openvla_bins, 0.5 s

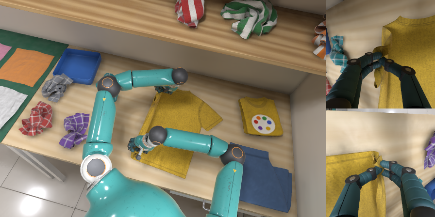R -130 188 1060, -47 37 81, -83 -50 -25, 0, tips 0 -5 142, 12 7 144, -12 8 144. L -9 -97 1189, -34 17 92, 84 50 22, 0, tips 0 4 142, 12 -5 144, -12 -6 144. Base. Camera 1842, 6 -53 -84

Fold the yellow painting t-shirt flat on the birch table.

137 133 131 136 111 139 0 128 128 128 128 128 128 128 128 128 155 145 136 143 116 142 0 128 128 128 128 128 128 128 128 128 128 128 128
